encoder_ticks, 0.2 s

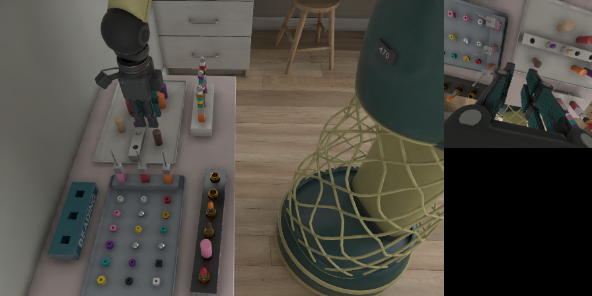R joints 133 17 23 111 -49 -39 71, 690 -151 183, -1 0 -100, -41 -91 0, 23. Torso joints 672. Camera 716 446 796, -20 -57 -79, -94 34 0
3563,2246,2309,3311,1487,1610,2859,23,672

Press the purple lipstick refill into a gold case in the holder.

3551,2285,2282,3288,1471,1602,2815,23,672
